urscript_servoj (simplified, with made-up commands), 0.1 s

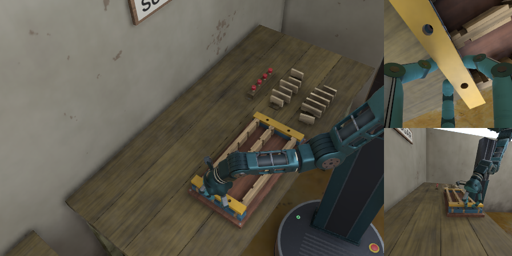R joints 58 29 64 -13 -56 -164, 337 -451 79, -5 1 -100, -32 95 2, 38, tips 0 -25 150, 28 16 153, -21 12 150. Torso joints 842. Base. Camera 924 -153 1260, -54 -35 -77, -46 88 -7
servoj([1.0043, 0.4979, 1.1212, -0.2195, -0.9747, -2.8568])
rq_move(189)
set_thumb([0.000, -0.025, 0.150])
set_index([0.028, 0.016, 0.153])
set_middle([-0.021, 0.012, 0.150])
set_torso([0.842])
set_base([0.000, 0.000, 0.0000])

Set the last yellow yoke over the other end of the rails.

servoj([1.0013, 0.5011, 1.1077, -0.2240, -0.9647, -2.8500])
rq_move(214)
set_thumb([0.000, -0.020, 0.148])
set_index([0.013, 0.007, 0.147])
set_middle([-0.013, 0.007, 0.147])
